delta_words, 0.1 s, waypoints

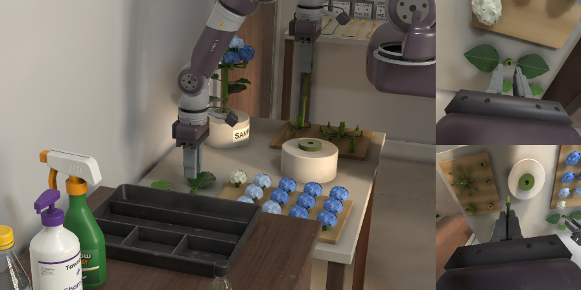R 231 469 1726, 1 100 1, -30 2 -95, 7. L -45 663 1508, 0 100 0, -30 0 -96, 24. Base. Camera 1446, 1 37 93, 100 -2 0

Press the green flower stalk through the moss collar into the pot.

R right 4 up 1 near 30 tipnear 1 close 7 L right 1 away 1 tipaway 0 B501500500
